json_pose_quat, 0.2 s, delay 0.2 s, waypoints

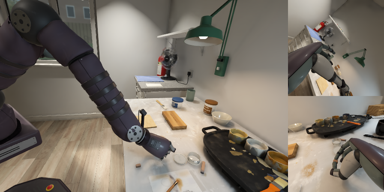R 482 -675 34, 62 7 -78, 11 -99 0, 0, tips 17 30 121, 17 52 123, 7 36 71, -9 34 62, -22 33 56. L 430 -117 430, 31 -95 3, -95 -31 0, 82, tips 15 25 137, 15 -109 141, 7 -35 80, -9 -32 70, -23 -31 63. Camera 30 -852 458, 78 51 -35, 56 -83 4
{"right": {"position": [0.482, -0.675, 0.034], "rotation": [0.020, -0.942, -0.052, -0.330], "gripper": 0.000, "thumb": [0.017, 0.030, 0.121], "index": [0.017, 0.052, 0.123], "middle": [0.007, 0.036, 0.071], "ring": [-0.009, 0.034, 0.062], "little": [-0.022, 0.033, 0.056]}, "left": {"position": [0.430, -0.117, 0.430], "rotation": [0.421, 0.565, -0.409, 0.580], "gripper": 0.082, "thumb": [0.015, 0.025, 0.137], "index": [0.015, -0.109, 0.141], "middle": [0.007, -0.035, 0.080], "ring": [-0.009, -0.032, 0.070], "little": [-0.023, -0.031, 0.063]}}

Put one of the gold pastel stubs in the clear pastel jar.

{"right": {"position": [0.488, -0.698, 0.033], "rotation": [-0.016, -0.942, 0.061, -0.329], "thumb": [0.017, 0.032, 0.120], "index": [0.018, 0.047, 0.121], "middle": [0.007, 0.037, 0.069], "ring": [-0.009, 0.035, 0.060], "little": [-0.023, 0.035, 0.055]}, "left": {"position": [0.430, -0.117, 0.431], "rotation": [0.421, 0.564, -0.409, 0.581], "thumb": [0.015, 0.024, 0.137], "index": [0.016, -0.109, 0.141], "little": [-0.022, -0.031, 0.063]}}
